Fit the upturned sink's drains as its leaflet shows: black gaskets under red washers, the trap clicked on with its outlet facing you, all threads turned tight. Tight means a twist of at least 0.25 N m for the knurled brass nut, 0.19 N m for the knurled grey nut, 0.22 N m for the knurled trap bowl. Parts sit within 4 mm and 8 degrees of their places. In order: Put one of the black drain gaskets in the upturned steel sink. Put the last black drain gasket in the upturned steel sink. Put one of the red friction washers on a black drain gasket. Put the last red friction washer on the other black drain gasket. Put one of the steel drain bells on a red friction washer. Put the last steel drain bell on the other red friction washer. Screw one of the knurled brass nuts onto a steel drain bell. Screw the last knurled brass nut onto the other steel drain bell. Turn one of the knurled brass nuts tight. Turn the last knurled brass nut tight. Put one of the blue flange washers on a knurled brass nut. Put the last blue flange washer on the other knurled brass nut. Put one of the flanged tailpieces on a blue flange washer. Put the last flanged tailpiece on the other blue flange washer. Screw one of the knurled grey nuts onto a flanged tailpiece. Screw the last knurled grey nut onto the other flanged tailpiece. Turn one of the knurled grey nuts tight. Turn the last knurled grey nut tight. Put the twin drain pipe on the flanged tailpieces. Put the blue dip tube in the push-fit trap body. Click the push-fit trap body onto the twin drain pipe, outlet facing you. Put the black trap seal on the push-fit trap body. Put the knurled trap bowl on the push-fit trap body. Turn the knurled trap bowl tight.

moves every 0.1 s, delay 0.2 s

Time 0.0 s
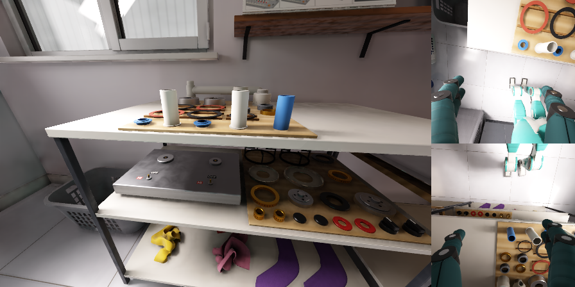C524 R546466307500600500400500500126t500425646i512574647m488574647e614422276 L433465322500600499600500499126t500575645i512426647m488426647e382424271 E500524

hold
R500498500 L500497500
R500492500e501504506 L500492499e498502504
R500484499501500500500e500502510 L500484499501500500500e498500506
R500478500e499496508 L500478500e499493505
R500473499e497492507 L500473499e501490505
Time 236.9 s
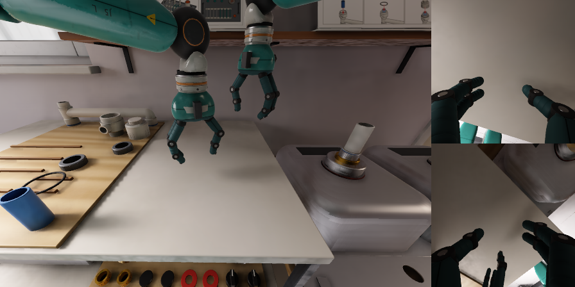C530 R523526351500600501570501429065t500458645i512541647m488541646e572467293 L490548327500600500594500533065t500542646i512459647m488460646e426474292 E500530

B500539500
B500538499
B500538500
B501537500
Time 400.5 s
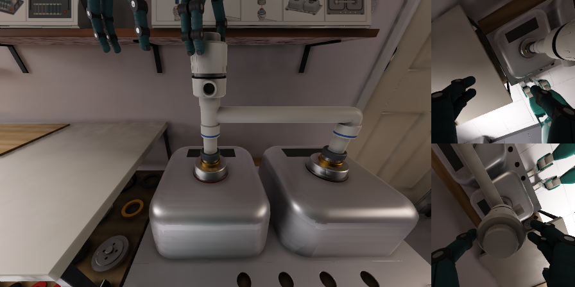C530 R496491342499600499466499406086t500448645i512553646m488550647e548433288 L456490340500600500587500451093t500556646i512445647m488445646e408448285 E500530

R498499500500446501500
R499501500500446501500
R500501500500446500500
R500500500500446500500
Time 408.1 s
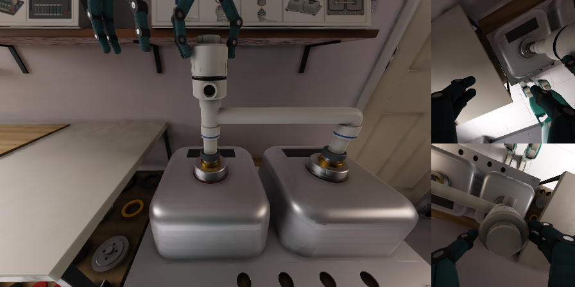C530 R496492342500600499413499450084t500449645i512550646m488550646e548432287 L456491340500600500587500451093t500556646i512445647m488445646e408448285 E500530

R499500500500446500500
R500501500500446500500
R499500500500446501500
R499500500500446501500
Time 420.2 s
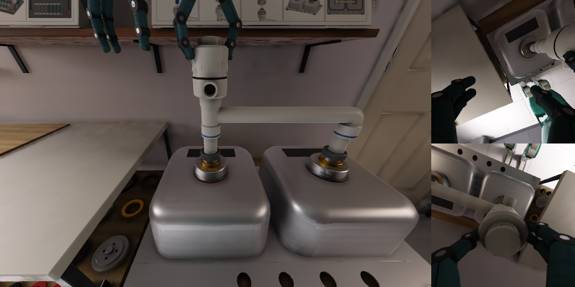C530 R496493342499600500405499468069t500455645i512542646m488542646e548431287 L456491340500600500587500451093t500556646i512445647m488445646e408448285 E500530

R500499499
R500501500499501499500
hold
hold
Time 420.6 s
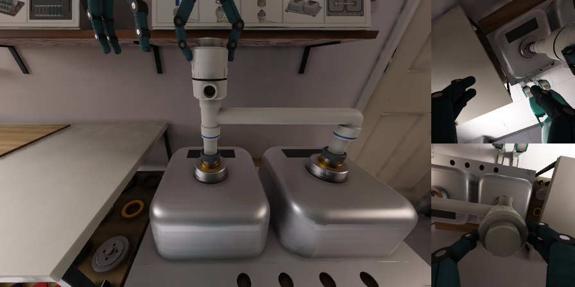C530 R496494342499600500402499479069t500455645i512542646m488542646e547431286 L456491340500600500587500451093t500556646i512445647m488445646e409449285 E500530

hold
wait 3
R500498499
hold
hold
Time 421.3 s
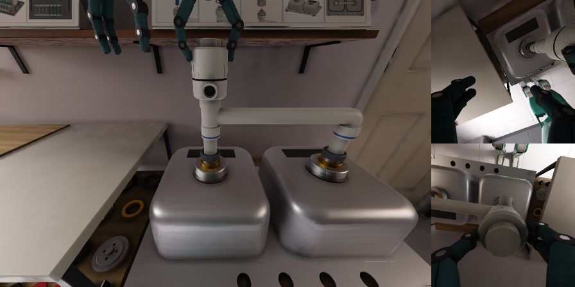C530 R496494342500600499402499479069t500455645i512542646m488542646e547431286 L456491340500600500587500451093t500556646i512445647m488445646e408449285 E500530

hold
R500500500500503500500
R500500500500506500500
R501499500500512500500
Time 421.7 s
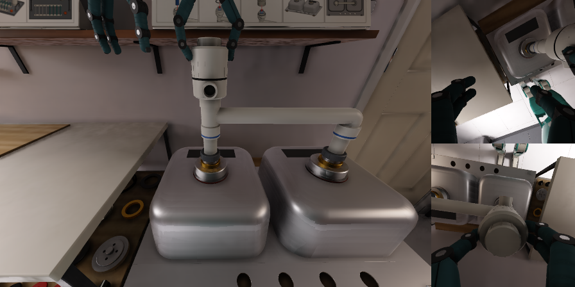C530 R496494342499600499402499480069t500455645i512542646m488542646e547431286 L456491340500600500587500451093t500556646i512445647m488445646e408449285 E500530

R500499499500517499500
R500499499500515499500
R500499500500509500500
R501499500500504500500
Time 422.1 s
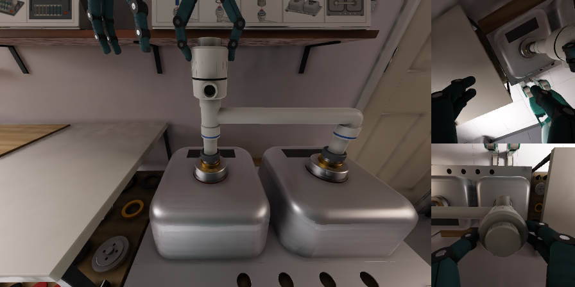C530 R496494342499600499400499496069t500455645i512542646m488542646e547431286 L456491340500600500587500451093t500556646i512445647m488445646e408449285 E500530

hold
R500499500
hold
hold
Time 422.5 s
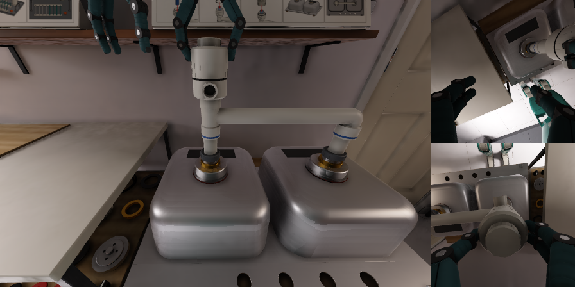C530 R497494342499600499400499504069t500455645i512542646m488542646e547430286 L456491340500600500587500451093t500556646i512445647m488445646e408449285 E500530

R500499499500502499500
R500499499500505499500
R500499500500511500500
R500499500500516500500
R500499500500514499500
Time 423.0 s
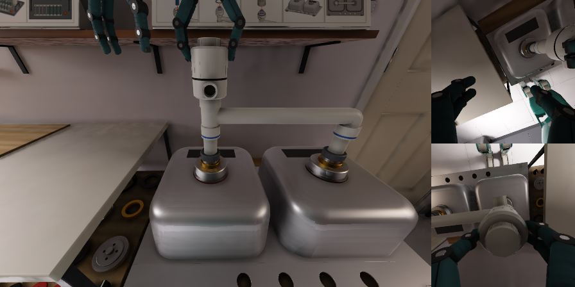C530 R496494342499600499400499510069t500455645i512542646m488542646e547430286 L456491340500600500587500451093t500556646i512445647m488445646e408449285 E500530

R500499499500509499500
hold
R500499500500502500500
hold
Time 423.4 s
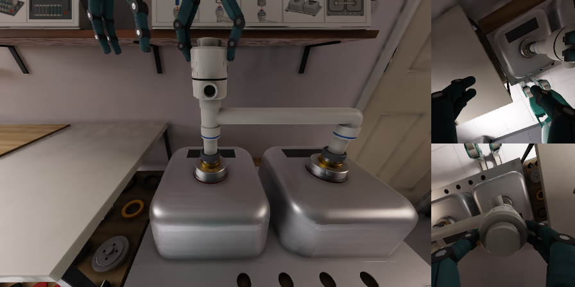C530 R496494341499600500404499527069t500455645i512542646m488542646e546430286 L456491340500600500587500451093t500556646i512445647m488445646e408449285 E500530

hold
hold
R500499500500501499500
R500499500500504499500
R500499499500511500500
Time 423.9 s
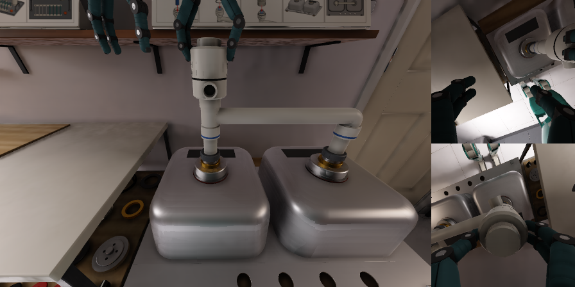C530 R496494342499600500404499528069t500455645i512542646m488542646e546430286 L456491340500600500587500451093t500556646i512445647m488445646e408449285 E500530

R501499499500517500500
R501499500500514499500
R500499500500509499500
hold
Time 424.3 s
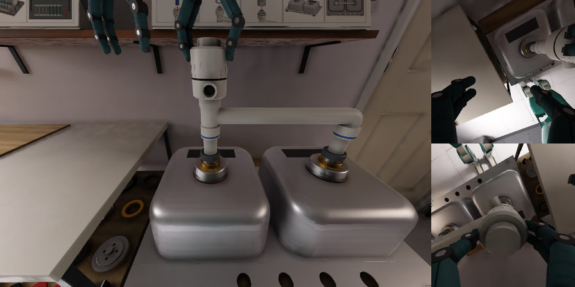C530 R497494342499600500410499545069t500455645i512542646m488542646e546429285 L456491340500600500587500451093t500556646i512445647m488445646e408449285 E500530

R500499499499502500500
hold
hold
R500499500500500499500t500518498i500485499m500485499
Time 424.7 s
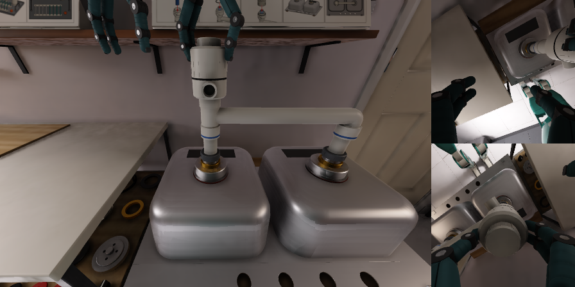C530 R496494341499600500413499549069t500455645i512542646m488542646e546429285 L456491340500600500587500451093t500556646i512445647m488445646e408449285 E500530

Rt500506500i500495500m500495500
R501499499500499500500t500499500i500501500m500501500
R501499499500495500500t500498500i500502500m500502500
R500499500500480500500t500497500i500503500m500503500
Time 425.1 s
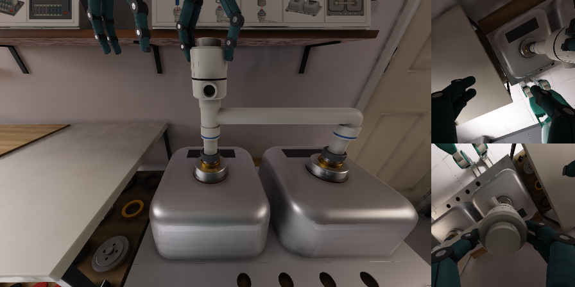C530 R496494341499600500413500549071t500454646i512543646m488542647e546429285 L456491340500600500587500451093t500556646i512445647m488445646e408449285 E500530

R500500500500465500500t500496500i500504500m500504500
R500501500500458500500t500495500i500506500m500507500
R500500501500457500500t500497500
R500500501500456500500i500503500
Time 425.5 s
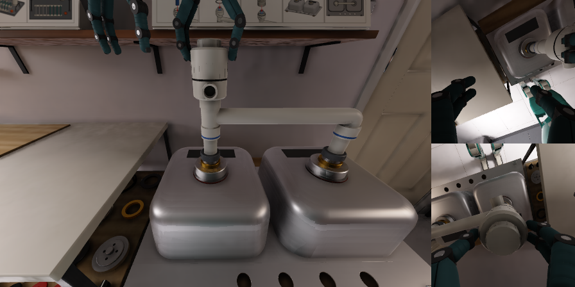C530 R497493341499600500400499506080t500450646i512548647m488547647e547430286 L456491340500600500587500451093t500556646i512445647m488445646e408449285 E500530

R500500500500456500500
R499500500500457500500
R499500500500460500500
R500500501500474500500
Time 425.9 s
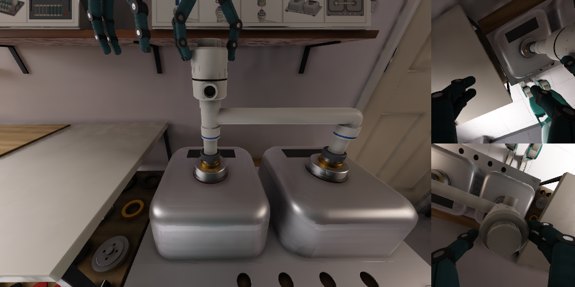C530 R496493342500600500417499444085t500449646i512550647m488550647e548433287 L456491340500600500587500451093t500556646i512445647m488445646e408449285 E500530

hold
hold
hold
hold
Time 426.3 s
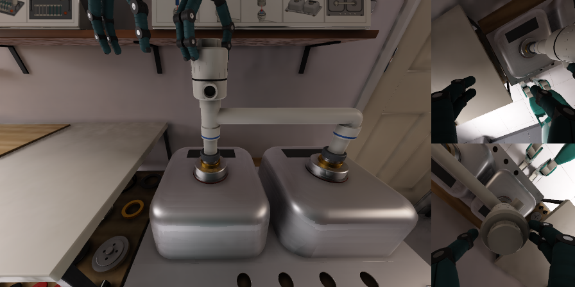C530 R497493342500600500432499427085t500449646i512550647m488551647e548434288 L456491340500600500587500451093t500556646i512445647m488445646e408449285 E500530

hold
R499501500
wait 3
Rt500507500i500495500m500495500
hold
Rt500505500i500495500m500495500
Ri500495500m500495500
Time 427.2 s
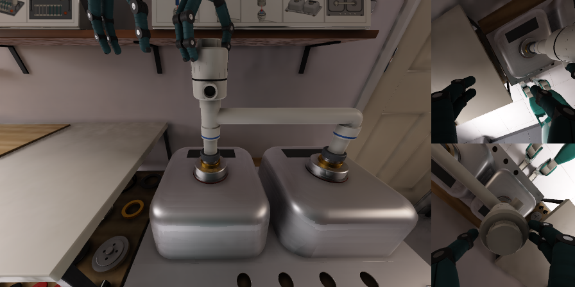C530 R496494342500600500432500427080t500452646i512548647m488549647e548434288 L456491340500600500587500451093t500556646i512445647m488445646e408449285 E500530

Ri500499500m500495500
Rt500501500m500495500
Ri500497500m500498500
Rt500510500i500490500m500492500
Rt500519498i500483499m500485499
Rt500522497i500482498m500482498
R501500500500502500500t500523496i500480498m500481498
R501500500500506500500t500523496m500481497
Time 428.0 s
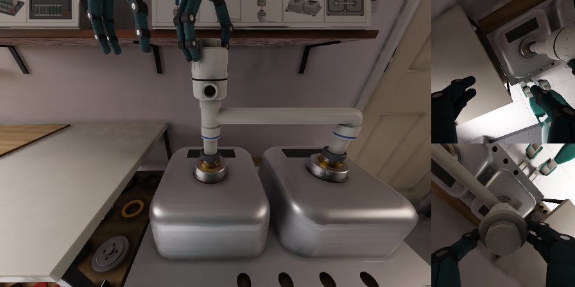C530 R496494342500600500432500427070t500456646i512544647m488542647e548434288 L456491340500600500587500451093t500556646i512445647m488445646e408449285 E500530

R501500500500508500500
R500500499500508500500
R500500500500506500500
hold
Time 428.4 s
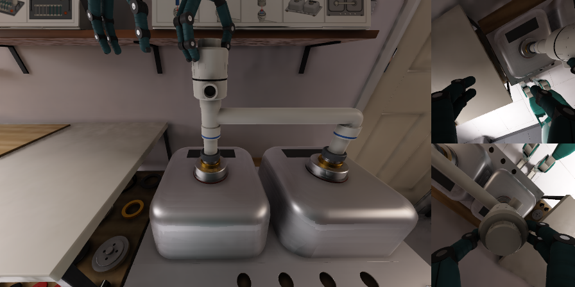C530 R496494342500600500426500432069t500456646i512544647m488542647e548433288 L456491340500600500587500451093t500556646i512445647m488445646e408449285 E500530

R501500500
hold
hold
Rt500517498i500485499m500485499 L496500489
Rt500506500i500495500m500495500 L491500476
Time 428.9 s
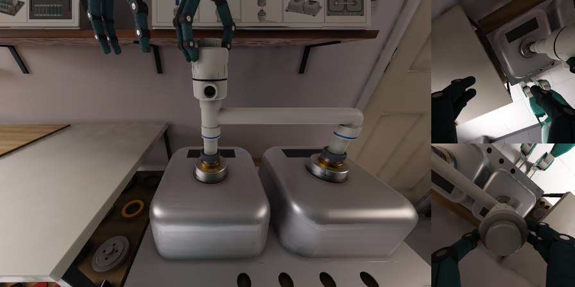C530 R496494342500600500424500435069t500456646i512544647m488542647e548433287 L456491340500600500587500451093t500556646i512445647m488445646e409449285 E500530

Rt500499500i500501500m500501500 L486499465
R500498500t500498500i500502500m500502500 L484499458500499500500
R500488500t500497500i500503500m500503500 L483500456
R501478499t500496500i500504500m500504500 L484500457
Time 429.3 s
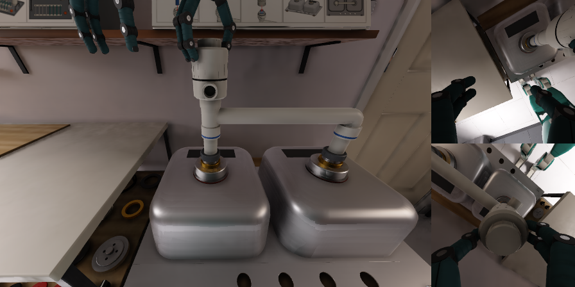C530 R496494342500600500424500435072t500455646i512545647m488543647e548433287 L452491331500600500587500451093t500556646i512445647m488445646e400449280 E500530

R506473496500497500500t500488500i500511500m500512500 L487499465
R513476493500492500500t500488500m500512500 L491500476
R527486486500484500500i500508500 L496501489
R540498480499476501500e552481493
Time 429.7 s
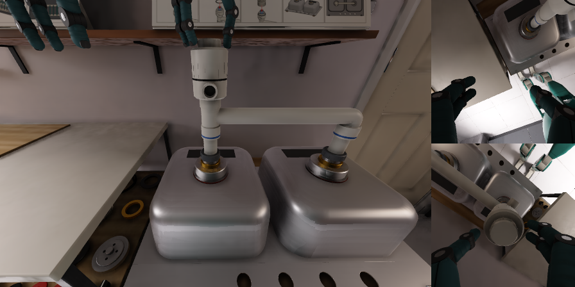C530 R498484341500600500426500432088t500447646i512553647m488552647e551428286 L445491312500600500587500451093t500556646i512445647m488445646e385448268 E500530

R546503476499472501500e558485490 L501499500
R546504474500472500500
R545502474500472500500
R546503474499472500500
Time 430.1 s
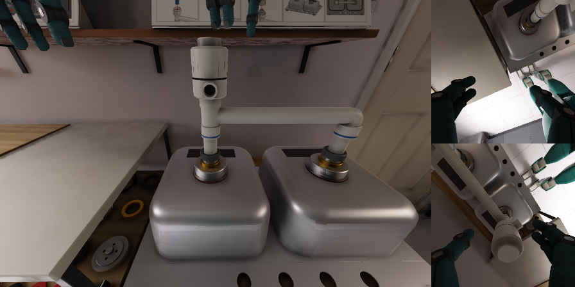C530 R513483333499600499450499413099t500441646i512558647m488557647e568422283 L444491310500600500587500452093t500556646i512445647m488445646e385448268 E500530

R546505475499472500500
R546504475500472500500
R545504475499472500500
R542503477499474500500
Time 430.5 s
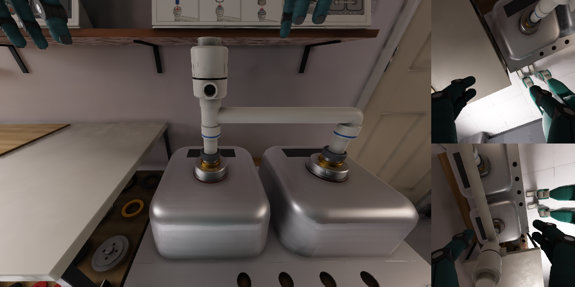C530 R533484322499600500490500400099t500441646i512558647m488558647e592421275 L444490310500600500587500452093t500556646i512445647m488445646e385447268 E500530

R534503482499479500500
R523502487500485499500
R511501493500492499500
hold
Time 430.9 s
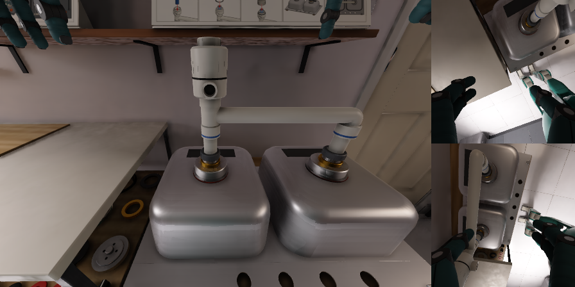C530 R551485313499600500528500404100t500441646i512558647m488558647e609425265 L444490310500600500587500452093t500556646i512445647m488445646e385447268 E500530

hold
R500500501
hold
hold
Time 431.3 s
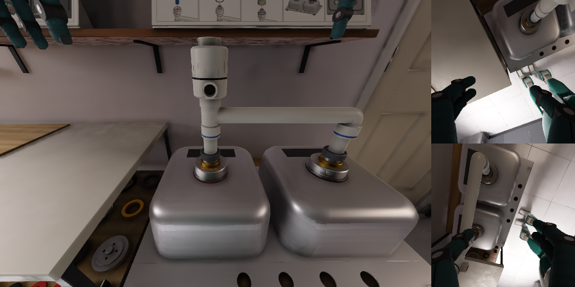C530 R554486311500600500535500406100t500441646i512558647m488558647e612425263 L444490310500600500587500452093t500556646i512445647m488445646e385447268 E500530

hold
hold
hold
hold
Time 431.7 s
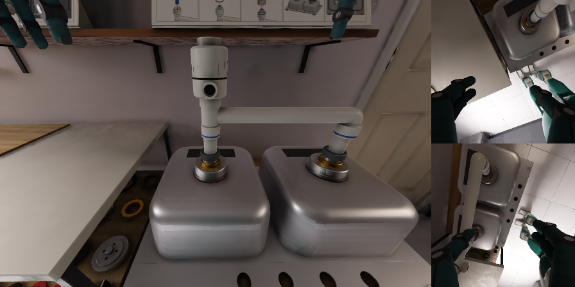C530 R554486311500600500535500406100t500441646i512558647m488558647e611425263 L444490310500600500587500452093t500556646i512445647m488445646e385447268 E500530

hold
hold
hold
hold
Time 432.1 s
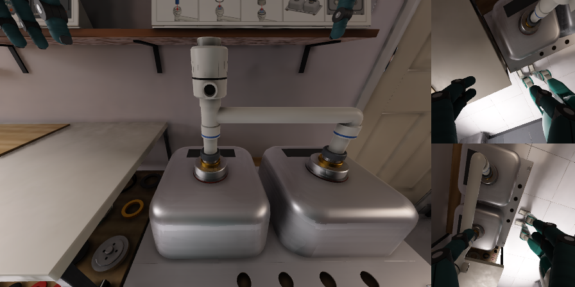C530 R554486311500600500534500406100t500441646i512558647m488558647e611425263 L444490310500600500587500451093t500556646i512445647m488445646e385447268 E500530

done
